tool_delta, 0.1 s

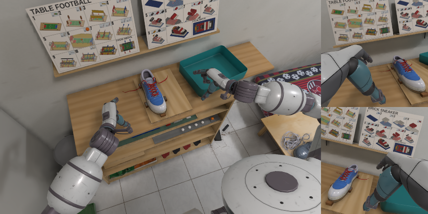R 204 812 663, -49 84 23, -27 -40 88, 85, tips 22 -13 152, 22 129 153, 9 55 93. L -189 836 514, 24 82 52, 44 38 -81, 84, tips 21 13 151, 21 -127 153, 8 -54 93. Base. Camera 1826, 0 84 54, 100 0 0

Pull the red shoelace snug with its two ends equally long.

R500501502501500500501t499500500i500501500m500500499 L499499501500500500499t500500500i500498499m500500500 B500500500
